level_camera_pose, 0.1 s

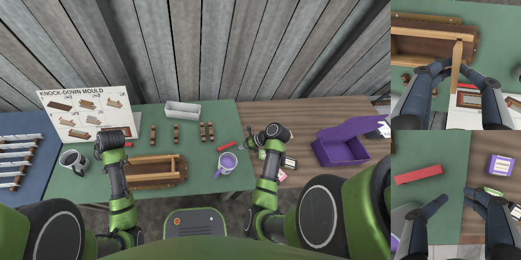R 275 797 375, 4 96 28, 96 -12 25, 28, tips 0 -23 146, 12 22 146, -12 22 146. L -349 731 259, 7 100 1, -100 7 -7, 5, tips 0 12 144, 12 -10 147, -12 -11 146. Base. Camera 1704, 0 86 52, 100 0 0
R569699344504596528596488525028t500500500i500500500m500500500 L413683315507600501400507493005t500500500i500500500m500500500 B500500500

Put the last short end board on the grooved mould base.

R569699344504596528596489525029 L412684314506600501400506493000t500471482i500527485m500525486
